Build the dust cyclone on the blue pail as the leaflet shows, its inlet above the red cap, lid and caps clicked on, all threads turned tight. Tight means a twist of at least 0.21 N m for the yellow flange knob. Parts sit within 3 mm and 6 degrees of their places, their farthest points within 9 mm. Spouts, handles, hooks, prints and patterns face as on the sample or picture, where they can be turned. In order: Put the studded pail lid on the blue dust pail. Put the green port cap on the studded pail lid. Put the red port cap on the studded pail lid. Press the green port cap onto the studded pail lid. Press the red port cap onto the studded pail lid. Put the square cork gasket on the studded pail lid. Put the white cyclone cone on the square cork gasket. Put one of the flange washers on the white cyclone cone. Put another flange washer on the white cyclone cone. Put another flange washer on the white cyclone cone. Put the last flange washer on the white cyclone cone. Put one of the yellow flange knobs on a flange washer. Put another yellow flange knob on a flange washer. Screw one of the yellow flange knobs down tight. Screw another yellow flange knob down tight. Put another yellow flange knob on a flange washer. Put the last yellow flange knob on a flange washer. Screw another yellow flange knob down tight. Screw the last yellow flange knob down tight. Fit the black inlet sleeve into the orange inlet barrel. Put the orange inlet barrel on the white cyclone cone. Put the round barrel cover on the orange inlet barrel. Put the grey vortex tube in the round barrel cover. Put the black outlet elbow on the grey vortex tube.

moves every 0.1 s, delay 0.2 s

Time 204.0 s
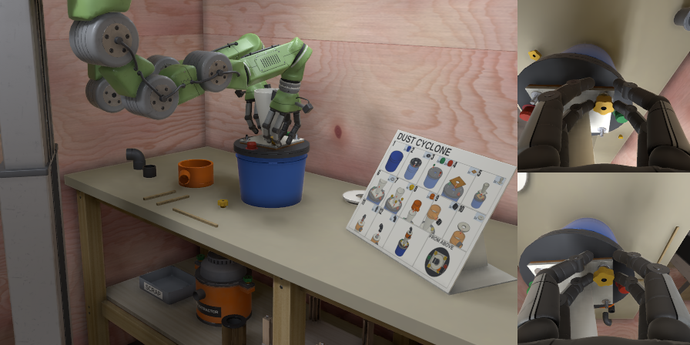C516 R514603690485598515430500429024t518480646i518520647m482522647r482478647e465548630 L504604734516598486566499575022t518519647i518481646m482479647r482522647e428556702

R491500495500547500500t500506497i500488496m500486496r500515495 L508499502500549500500t500483492i500525488m500529486r500470486
R490500496500546500500t500510495i500483493m500479493r500522492 L508498500501549499500t500490496i500514493m500527487r500471487
R490500498500547500500t500507497i500488495m500482494r500519493 L507498498501549499500t500496498i500507497m500525489r500474489
R491499499500547501500t500497500i500503500m500492497r500510496 L507498497501548499500t500505501i500494502m500513495r500486495
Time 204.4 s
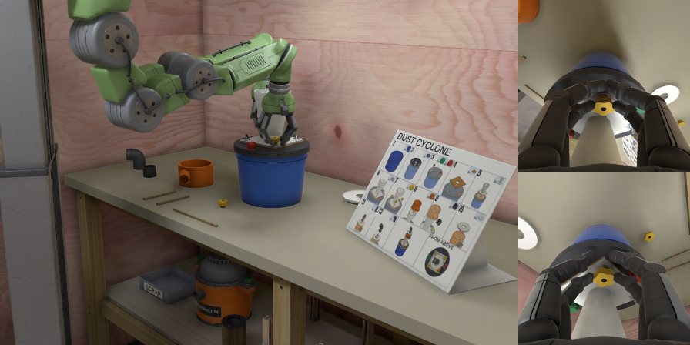C516 R511604688498598521401500489011t518485645i518512645m482521646r482478647e457552623 L507604736502598479599500513000t518508641i518497639m482480646r482521646e438554708

Rt500488504i500516505m500500499r500500499 L503498498500526500500t500514504i500482506m500500499r500499500
R501499498500489500500t500482503i500525505m500509500r500492499 L496498500500488500500t500521505i500473507m500490501r500509501
R506499497500462500500t500486502m500509500r500491500 L492498500500461499500i500478505m500489501r500510501
R507499498500453500500i500512501m500509500r500492500 L490499499500452499500m500490501r500510500
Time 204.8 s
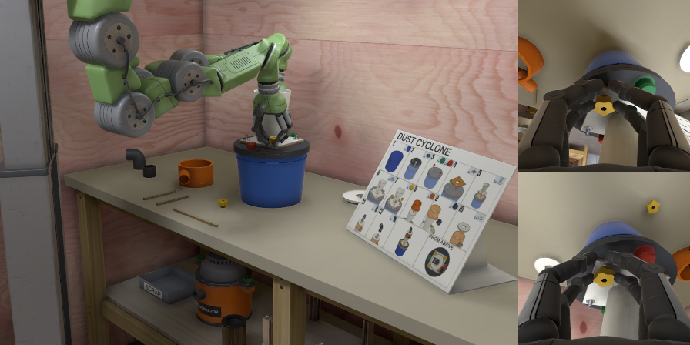C516 R509604689507598520406500535016t518481645i518514645m482523646r482478647e450553621 L509604735493598480594500465013t518517644i518487643m482479646r482522646e446552710

R507499500500453500500m500503500r500497500 L490499498500451500500m500496500r500504500
R507499501500453500500 L491500496499451500500i500499500m500500499r500500499
R507499502501453499500t500505500i500494500m500494500r500506500 L492500495499452500500t500494500i500506500m500507500r500493500
R506499503501453499500t500511500i500488500m500488500r500512500 L492499494500452501500t500488500i500512500m500512500r500488500
